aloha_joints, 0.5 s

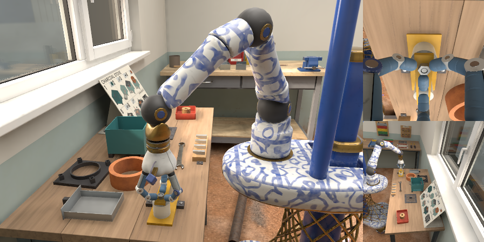R joints -63 32 -25 101 16 51 60, 398 322 64, 0 0 -100, 87 -49 0, 22, tips 0 -20 133, 16 9 133, -16 9 133. Torso joints 514. Base. Camera 251 930 523, 13 -92 -36, -99 -13 -2
[-1.098, 0.556, -0.439, 1.763, 0.287, 0.889, 1.051, 0.16, 0.000, -0.020, 0.133, 0.016, 0.009, 0.133, -0.016, 0.009, 0.133, 0.514, 0.000, 0.000, 0.000]

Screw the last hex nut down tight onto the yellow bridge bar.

[-0.896, 0.523, -0.174, 1.761, 0.108, 0.869, 0.023, 0.16, 0.000, -0.020, 0.133, 0.017, 0.010, 0.133, -0.017, 0.010, 0.133, 0.514, 0.000, 0.000, 0.000]
